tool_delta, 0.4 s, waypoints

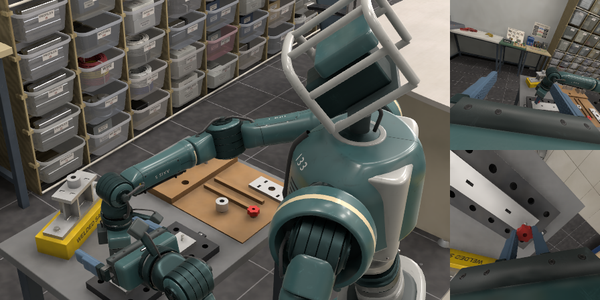R -234 1047 1167, -1 100 0, 19 0 -98, 28. L -197 762 912, -68 18 71, 72 -3 70, 110. Base. Camera 1124, 0 54 84, 100 0 0

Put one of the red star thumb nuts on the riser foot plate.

R500501506500500500472 L500500500 B500500500
